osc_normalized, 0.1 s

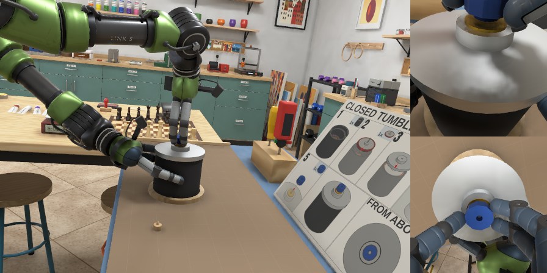R 568 -16 147, -1 -1 -100, -36 -93 2, 25, tips 0 -22 144, 12 20 146, -12 20 146. L 561 -16 67, 94 -9 -34, -10 -99 -1, 102, tips 0 60 145, 12 -60 147, -12 -59 147. Camera 385 -754 354, 30 92 -26, 95 -28 11

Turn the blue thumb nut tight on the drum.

[-0.004, -0.001, -0.003, 0.002, 0.014, 0.341, 0.60, 0.000, 0.000, 0.000, 0.000, 0.000, 0.000, 0.000, 0.000, 0.000, 0.000, 0.000, 0.000, 0.000, 0.000, 0.000, -0.38, 0.000, 0.000, 0.000, 0.000, 0.000, 0.000, 0.000, 0.000, 0.000]
